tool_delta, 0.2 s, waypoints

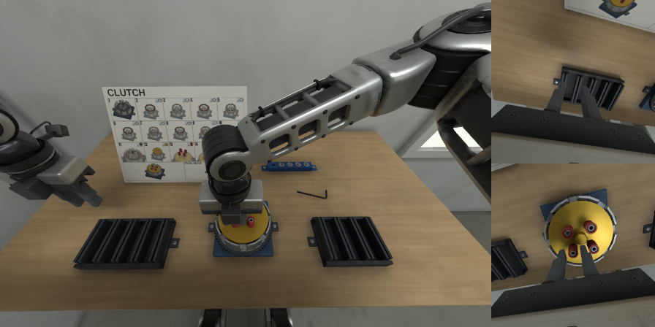R -25 362 162, 0 100 0, 100 0 1, 27. L -360 328 191, 0 100 0, 100 0 0, 30. Base. Head 0 47. Camera 1310, 0 73 68, 100 0 0

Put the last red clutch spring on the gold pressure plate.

R500500500501500500501 L500500500 B500500500
